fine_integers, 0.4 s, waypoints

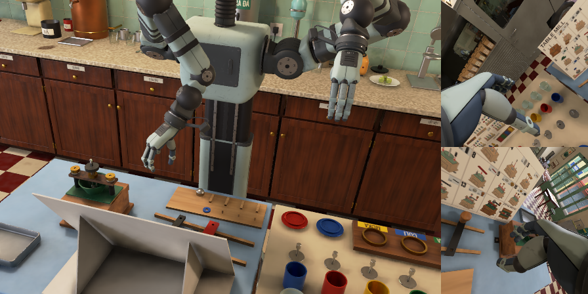R 400 -73 181, 0 0 -100, 77 -63 0, 45, tips 13 11 105, 20 69 105, 5 69 105, -8 34 56. L 437 345 445, 0 0 -100, -100 0 0, 81, tips 13 10 103, 18 -89 104, 3 -89 105, -11 -90 102. Base. Camera 1241 282 776, -84 -19 -51, -25 97 6
39979,-7276,18115,-28367,-13411,26,4544,1298,1081,10453,1955,6909,10548,501,6860,10503,-815,3415,5555,43711,34474,44462,22206,-22201,9,8060,1262,1029,10332,1774,-8898,10427,337,-8947,10526,-1056,-9014,10208,0,0,0

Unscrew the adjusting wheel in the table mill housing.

41602,-11363,19822,-31473,-376,172,4704,1306,942,10450,1955,6851,10548,499,6898,10499,-815,3420,5589,43791,34399,44464,22213,-22213,-24,8060,1261,1029,10332,1774,-8898,10427,337,-8947,10526,-1056,-9014,10208,16,15,4
